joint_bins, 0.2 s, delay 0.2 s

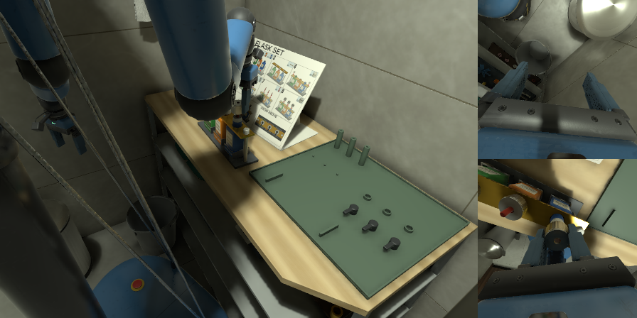R joints -31 16 87 0 -103 -163, 468 17 895, 0 0 -100, 24 -97 0, 38. L joints 78 -3 71 0 -68 -60, 144 510 682, 0 0 -100, -30 95 0, 94. Torso joints 757. Base. Camera -111 -480 1290, 61 51 -61, 66 -75 2

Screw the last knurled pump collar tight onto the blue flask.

128 127 126 128 131 128 78 128 128 128 128 128 128 255 128 128 128 128
